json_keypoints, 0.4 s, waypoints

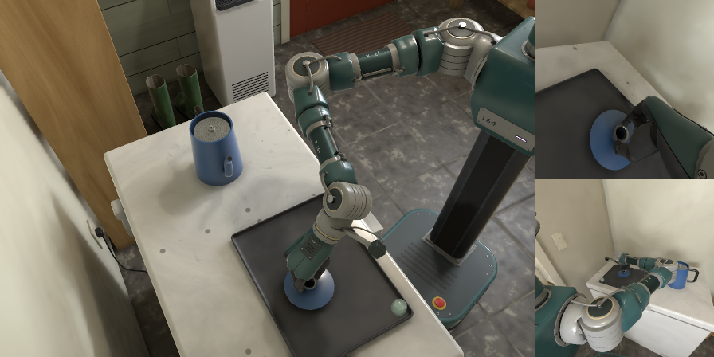R 617 -85 41, 0 0 -100, 100 -8 0, 17, tips 15 23 124, 15 67 126, 7 44 65, -10 40 58, -21 40 53. Base. Camera 934 175 966, -39 -45 -80, -73 68 -4
{"arm": {"points": [617.7, -84.7, 160.8, 598.6, -83.3, 40.9, 635.7, -86.2, 40.7], "thumb": [15.3, 23.4, 124.5], "index": [14.6, 67.1, 125.7], "middle": [6.8, 44.0, 65.2], "ring": [-9.8, 40.3, 58.0], "little": [-21.2, 40.3, 52.5]}, "base": [0.0, 0.0, 0.000]}

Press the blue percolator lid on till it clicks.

{"arm": {"points": [611.7, -115.6, 229.1, 600.2, -114.6, 109.1, 622.5, -116.5, 109.1], "thumb": [15.8, 38.7, 121.3], "index": [16.8, 51.8, 121.7], "middle": [6.8, 44.5, 63.5], "ring": [-10.4, 40.8, 57.5], "little": [-21.0, 40.6, 52.0]}, "base": [0.1, 0.0, 0.000]}
